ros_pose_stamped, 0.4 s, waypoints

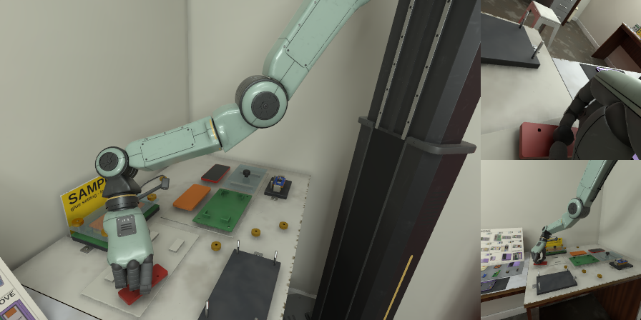R 540 83 20, -1 4 -100, -20 98 5, 8, tips 23 36 128, 24 74 130, 8 52 80, -13 50 72. Base. Camera 456 515 496, -23 -89 -40, -97 23 6
pose: {position: {x: 0.5401, y: 0.0828, z: 0.0205}, orientation: {x: 0.100, y: -0.995, z: -0.022, w: 0.003}}
gripper: {position: 0.0080}
thumb: {thumb_x: 0.0227, thumb_y: 0.0357, thumb_z: 0.1283}
index: {index_x: 0.0238, index_y: 0.0738, index_z: 0.1304}
middle: {middle_x: 0.0081, middle_y: 0.0518, middle_z: 0.0804}
ring: {ring_x: -0.0134, ring_y: 0.0496, ring_z: 0.0720}
base: {forward: 0.0000, left: 0.0000, turn_left: 0.000}

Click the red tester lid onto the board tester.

pose: {position: {x: 0.5288, y: 0.0725, z: 0.0612}, orientation: {x: 0.097, y: -0.995, z: -0.020, w: 0.000}}
gripper: {position: 0.0000}
thumb: {thumb_x: 0.0229, thumb_y: 0.0429, thumb_z: 0.1248}
index: {index_x: 0.0255, index_y: 0.0638, index_z: 0.1261}
middle: {middle_x: 0.0081, middle_y: 0.0522, middle_z: 0.0776}
ring: {ring_x: -0.0134, ring_y: 0.0508, ring_z: 0.0685}
base: {forward: -0.0004, left: 0.0000, turn_left: 0.000}
